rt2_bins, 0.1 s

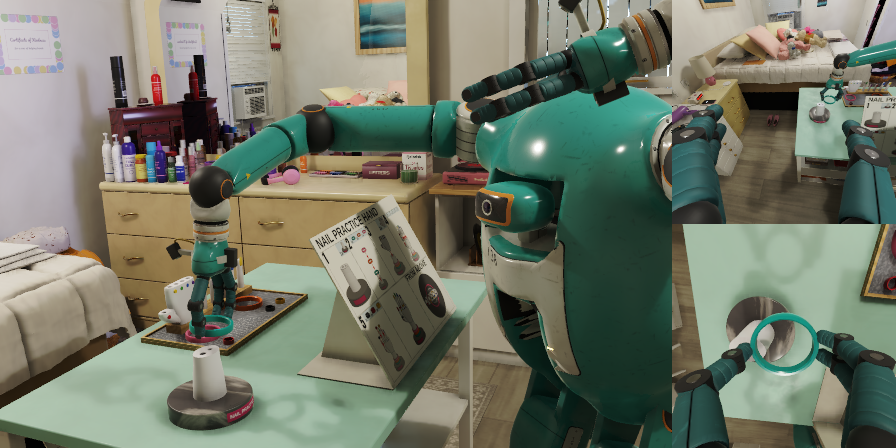R 567 -280 139, 8 -3 -100, -63 -78 -3, 69, tips 0 -43 146, 12 43 146, -12 43 147. L 355 230 509, 73 -57 -37, -65 -74 -15, 126, tips 0 75 145, 12 -74 147, -12 -74 147. Base. Camera 799 849 564, -38 -90 -23, -92 40 -5

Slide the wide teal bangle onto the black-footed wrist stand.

0 132 139 130 130 132 124 145 128 128 128 128 128 128 128 128 128 128 128 128 128 128 128 0 128 128 128 128 128 128 128 128 128 128 128 128
